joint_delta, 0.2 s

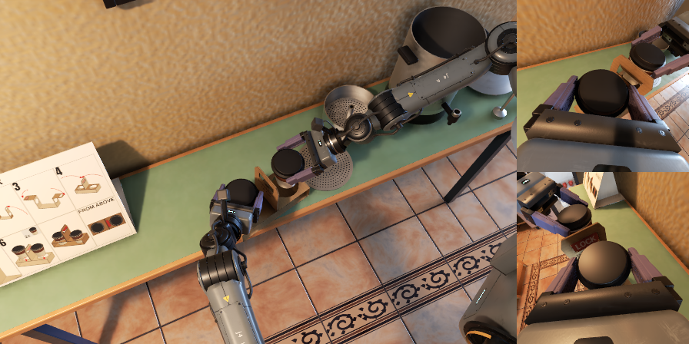R joints 106 30 -124 102 -5 -9 -75, 610 26 154, 51 70 -50, 81 -59 0, 88. L joints 75 54 -76 89 -37 18 -113, 643 171 157, 41 -76 -50, -88 -48 0, 88. Torso joints 375. Base. Camera 290 495 1177, 31 -35 -88, -76 -65 -1

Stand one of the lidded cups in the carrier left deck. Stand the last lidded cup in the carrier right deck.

R503500499507501499500494 L502501498501494517489494 B500500500
